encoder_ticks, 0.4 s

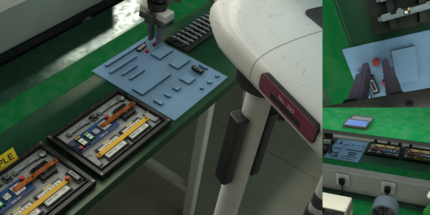R joints 37 93 -103 66 -82 79 -86, 879 -47 29, 1 1 -100, -91 -42 -1, 21. Torso joints 578. Base. Camera -419 656 1040, 64 -38 -67, -44 -89 7
2466,3102,879,2803,1112,2946,1070,21,578,0,0,2048

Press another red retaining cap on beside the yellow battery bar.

2464,3092,873,2799,1106,2937,1069,21,578,0,0,2048
